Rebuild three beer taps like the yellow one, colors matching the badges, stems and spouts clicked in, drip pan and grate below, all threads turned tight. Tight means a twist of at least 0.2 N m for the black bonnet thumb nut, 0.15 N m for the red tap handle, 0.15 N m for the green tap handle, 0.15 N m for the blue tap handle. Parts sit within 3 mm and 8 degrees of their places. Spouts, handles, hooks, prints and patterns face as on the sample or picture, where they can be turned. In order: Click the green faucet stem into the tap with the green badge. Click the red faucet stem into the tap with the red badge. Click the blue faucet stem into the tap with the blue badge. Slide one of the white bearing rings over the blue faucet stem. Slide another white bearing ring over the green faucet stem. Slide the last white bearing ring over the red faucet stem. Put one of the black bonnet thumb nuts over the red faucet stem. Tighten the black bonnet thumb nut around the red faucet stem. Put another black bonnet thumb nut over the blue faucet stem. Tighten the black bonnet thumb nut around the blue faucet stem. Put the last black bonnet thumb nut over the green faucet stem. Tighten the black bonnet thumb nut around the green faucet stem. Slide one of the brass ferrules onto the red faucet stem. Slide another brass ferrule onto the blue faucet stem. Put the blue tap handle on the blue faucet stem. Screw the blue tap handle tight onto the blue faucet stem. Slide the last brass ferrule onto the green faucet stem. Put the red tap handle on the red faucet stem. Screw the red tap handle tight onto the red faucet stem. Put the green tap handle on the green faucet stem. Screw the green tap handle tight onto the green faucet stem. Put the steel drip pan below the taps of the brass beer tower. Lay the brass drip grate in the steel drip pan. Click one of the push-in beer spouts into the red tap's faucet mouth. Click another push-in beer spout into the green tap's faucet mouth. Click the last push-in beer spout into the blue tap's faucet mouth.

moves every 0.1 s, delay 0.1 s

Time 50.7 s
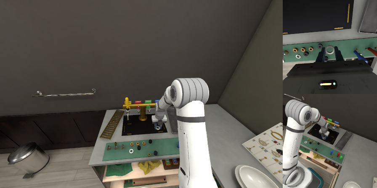C532 R536664383500600499600500509030e540540317

R484461543
R484462543
R484462543
R484461544
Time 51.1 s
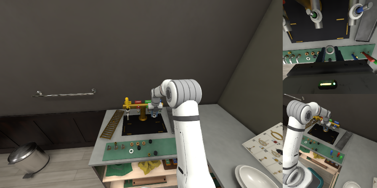C532 R529648401500600499600500509030e537543320

R484462543
R485468540
R487477536
R492494523
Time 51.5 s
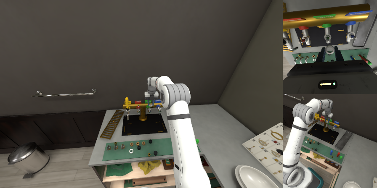C532 R523633419500600499600500509030e534551329

R496508510
R499509502
hold
hold
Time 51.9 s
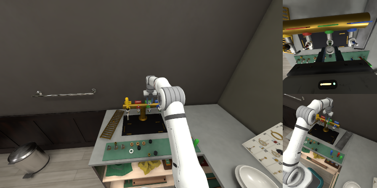C532 R521634423500600499600500509030e533557334

hold
R500505500
R500511500
R500519500
R500524500
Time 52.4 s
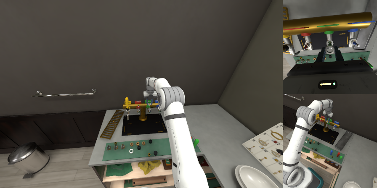C532 R521637423500600499600500509030e533557334

R500523500
R500518500
R500515499
R500514499
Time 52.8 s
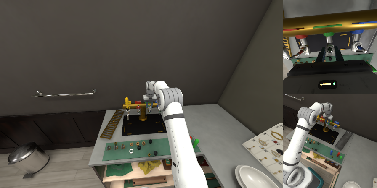C532 R521646423500600499600500509030e533560336

R500511500
R500508500
R500504500
hold
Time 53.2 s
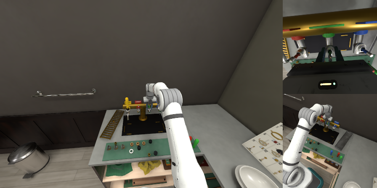C532 R521651423500600499600500509030e532561337

hold
R500501500500500500512
hold
hold
hold
